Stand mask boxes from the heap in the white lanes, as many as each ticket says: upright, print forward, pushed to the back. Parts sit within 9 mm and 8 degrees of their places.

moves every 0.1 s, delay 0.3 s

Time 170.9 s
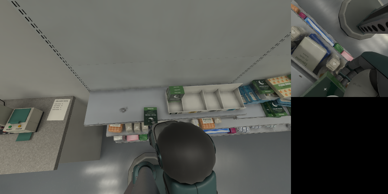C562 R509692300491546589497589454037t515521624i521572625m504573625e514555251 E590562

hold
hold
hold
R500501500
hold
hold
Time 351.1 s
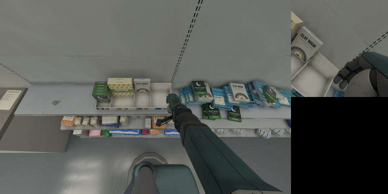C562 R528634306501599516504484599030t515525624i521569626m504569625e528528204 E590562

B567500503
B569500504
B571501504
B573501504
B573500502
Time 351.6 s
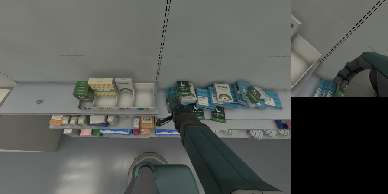C562 R528634306500599516504484599030t515525624i521569626m504569625e527528204 E590562

B572500501
B572500503
B570500503
B569500503
B566500503
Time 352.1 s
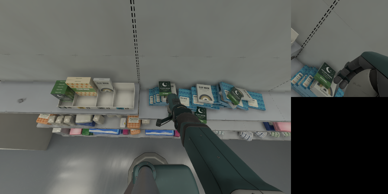C562 R528634306500599516504484599030t515525624i521569626m504569625e527528204 E590562

B564500503
B560500503
B556500503
B551500503
B547500502
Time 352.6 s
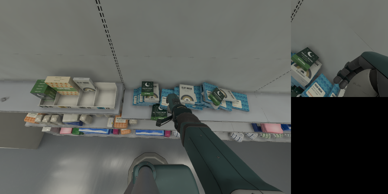C562 R528634306500599516504484599030t515525624i521569626m504569625e527528204 E590562

B542500502
B536500502
B529500502
B523500501
B517500501
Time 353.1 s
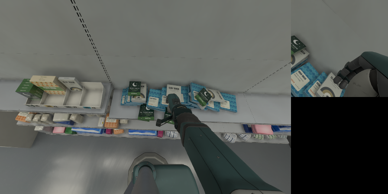C562 R527634306500599516504484599030t515525624i521569626m504569625e527528204 E590562

B511500500
hold
hold
hold
hold
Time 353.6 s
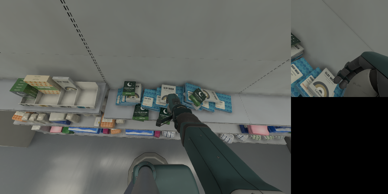C562 R527634306500599516504484599030t515525624i521569626m504569625e527528204 E590562

hold
R504509512496502501500
R505520525491504503500
R507529537488505503500
R510533543486506504500
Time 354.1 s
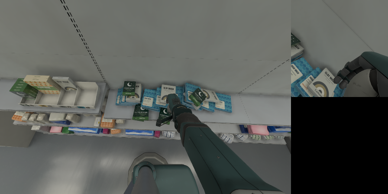C562 R528634307500599515504485599030t515525624i521569626m504569625e527528204 E590562

R511534545485506504500
R511535545485506504500
R511536545485507504500
R511536546485507504500
R511535544486506503500
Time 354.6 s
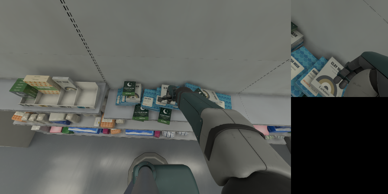C562 R532651327494599489514511598030t515525624i521569626m504569625e530539232 E590562

R510532540488506503500
R508526534490505502500
R506520527492504502500
R503511515496502501500
R501503505
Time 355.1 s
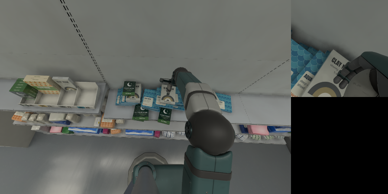C562 R537671351484591462525541588030t515525624i521569626m504569625e534573264 E590562

hold
hold
hold
R500500501500500500500
Rt504502501i500504500m500501500
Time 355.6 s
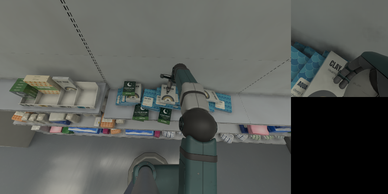C562 R538674355483590459526544586030t515525624i521569626m504569625e535582268 E590562

Rt528515498i502522500m500513504
Rt547535485i503546493m500542502
Rt545552468i505562475m500568487
Rt519558457i504547474m500563476
Rt494547463i502523483m500538477
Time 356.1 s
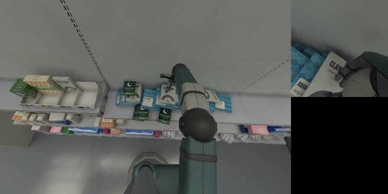C562 R538674355483589459526544586034t534532624i522584626m504578628e535582268 E590562

Rt486528478i501509491m500515487
Rt492510493i500505495m500506493
Rt493503500
R500504499t496501501
R499513499t499500500
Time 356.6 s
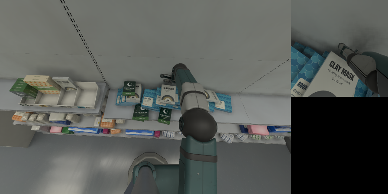C562 R538674355483590459526544586029t560602574i527641599m504651605e535582268 E590562

R499518500t500500499
R498518500t500500499
R498512496t499501500
R498505489
R497501483
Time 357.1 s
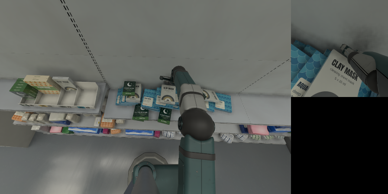C562 R538680354483589459526545586030t556603574i526644597m504653602e535585269 E590562

R497500480
R497499480
R497499480t501500500m501499502
R497500480m501500500
R497500481t499500500m500499501
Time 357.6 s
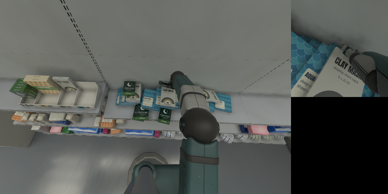C562 R536682346483590459526544586030t556604574i526644597m504653601e534577266 E590562

R498494487m500500501
R500484495m500499502
R501476501m500500501
R502470503
R501475502m500500499
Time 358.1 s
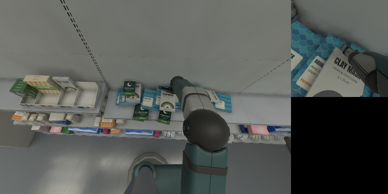C562 R535680339483590459526544586030t555604574i526644597m505654602e534570263 E590562

R500488501m500501499
R500497500m500500499
hold
hold
hold
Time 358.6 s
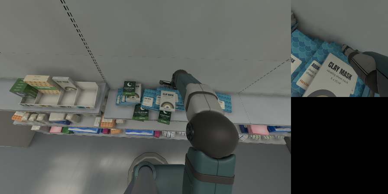C562 R536669340483590459526544586030t555604574i526644597m505654602e534565259 E590562

hold
R499500501
hold
hold
hold
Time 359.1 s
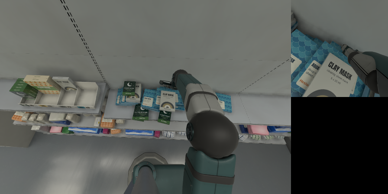C562 R536669340483589459526544586030t555604574i526644597m505653602e534565259 E590562

Rt504498501i500498502
Rt519481512i498490511m500494507
Rt522452530i497477520m500482516
Rt499425544i496469522m500467520
Rt456411539i497478514m500465516
Rt445430520i498484508m499476508
Rm500486502
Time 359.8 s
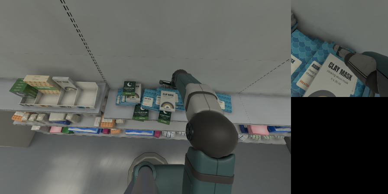C562 R535669340483589459526544586046t576573595i524627613m505640614e533565259 E590562

Rt482482497
Rt489493498m500497500
R500499496501495499500t493512500i500488501m500487500
R499499490502486497500t496512501
R497500484502477495500t499511501i500487500m500489500
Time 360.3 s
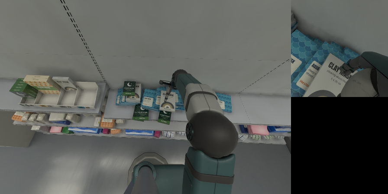C562 R535669340483589459526544586096t521490624i521606624m504607625e533565259 E590562

R496500480503470493500t500506500i500488500m500488500
R497500478503466492500i500487500m500488500
R497499477503465491500t500503498i500488500m500488500
R497500479503465491500t500509499i500488500m500488500
R497502481503465490500t500511500i500495500m500489500
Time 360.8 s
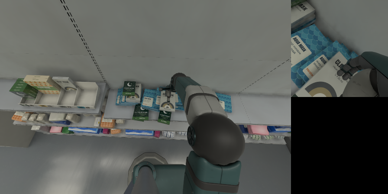C562 R535669333506592461495540592069t515504626i521586625m504588626e532558254 E590562

R497503484503465490500t500512500i500495500m500495500
R497504486503465489500t500506500i500499500
R498505488504466489500t500505499i500494499m500497499
R498506489504466489500t500503500i500499500m500498500
R499506489503466488500t500501500m499500500
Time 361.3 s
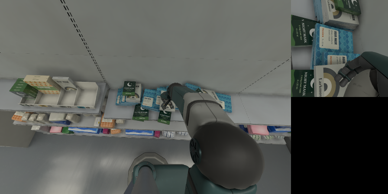C562 R535670324543589483445540574042t515516624i521573625m504573626e529551248 E590562

R500506488504466487500t500509499i500495499m500497499
R500506488504466487500t500502500i500501500m500501500
R500507488504466486500t500507499i500496499m500498499
R501507489504467485500t500498501i500503501m500501501
R502507489504467485500
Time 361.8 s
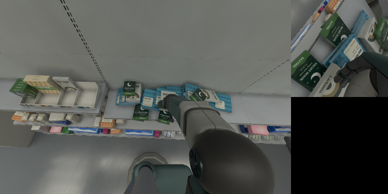C562 R535673319559578520422550537035t515521624i521570625m504571625e527548245 E590562

R502509490504467484500
R503511492505468483500
R504513494505468483500
R504515495504468482500
R504517497504470481500
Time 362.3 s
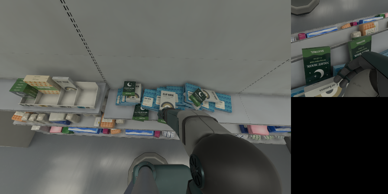C562 R535677315550556566432573489034t515522625i521571626m504572626e527548245 E590562

R504517498504472482500
R504517501503476484500
R504519506502483488500
R504515507502490493500
R502507504501496497500
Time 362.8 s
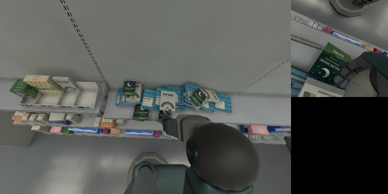C562 R536685314521538590473591468034t515522625i521571626m504572626e528555252 E590562

R500501500500499499500
hold
hold
R502501510
R503501520
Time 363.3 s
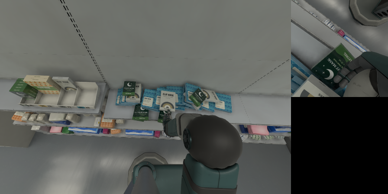C562 R536690316513534593486594468034t515522625i521571626m504572626e529559255 E590562

R503501523500501500500
R503500520
R502499512
hold
hold
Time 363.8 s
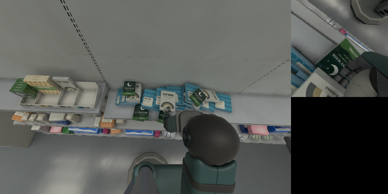C562 R537690323513534593486594468034t515522625i521571626m504572626e530561257 E590562

hold
Rt500506500i500494500m500494500
hold
Rt500506500i500494500m500494500
Rt500505500i500494500m500500499
Rt500505500i500494500
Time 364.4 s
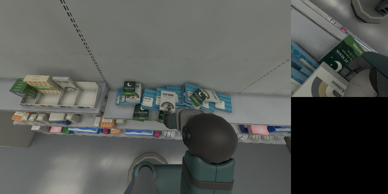C562 R538690326513534593486594468032t515523625i521570626m504570626e530561257 E590562

Rt500500499i500498499m500498499
Rt501509497i499492497m500494499
Rt502519494i499487495m500492498
R500497499t502526491i499483494m500491497
R500484495
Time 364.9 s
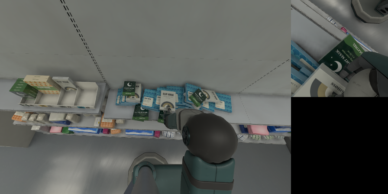C562 R538690326513534593486594468021t515529624i521563626m504566625e530561257 E590562

R500468490501501500500i499483494m500491497
R499454485501501501500t503524491
R499447483499504503500
R498449486497513509500
R497456491495523516500
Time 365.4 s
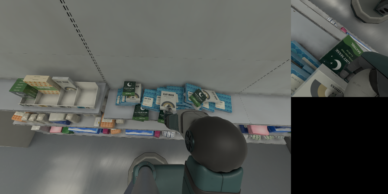C562 R538683324514534593486594468016t515532624i521561625m504563625e530556252 E590562

R497466496494529519500
R497473500493532519500
R497479501493533518500
R497483502493534517500
R498486502493534516500
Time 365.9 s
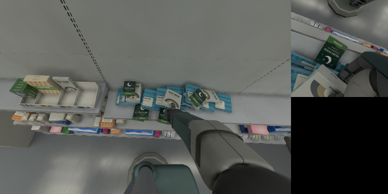C562 R538659318533544583458586471015t515531624i521561625m504563625e528539232 E590562

R498488503493534514500
R499490503494534513500
R499491502494535512500
R500491502493535511500
R501491503493535510500
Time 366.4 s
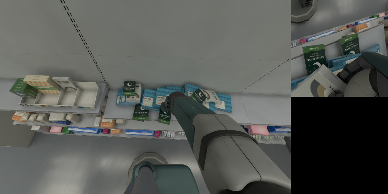C562 R537650317559570541422563504015t515531624i521561625m504563625e527538230 E590562

R502492503494536509500
R502492503494537508500
R502493502494537508500
R502493501494536507500
R503495501494536506500
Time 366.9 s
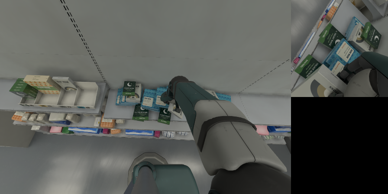C562 R537647316556583496427552544015t515531624i521561625m504563625e528540234 E590562

R503496501494537505500
R503497500493537504500
R503497500493536503500
R504497499494535502500
R503498499495531501500
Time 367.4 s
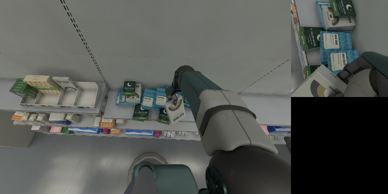C562 R537644316528585455465552578015t515531624i521561625m504563625e530544240 E590562

R502499499497519500500
hold
hold
hold
B498500500
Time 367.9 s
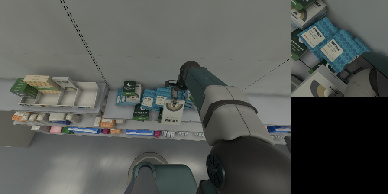C562 R537643315493580441509560580015t515531624i521561625m504563625e533546242 E590562

B494500500
R499499500499500500500 B490500500
B486500500
B482500500
B478500499
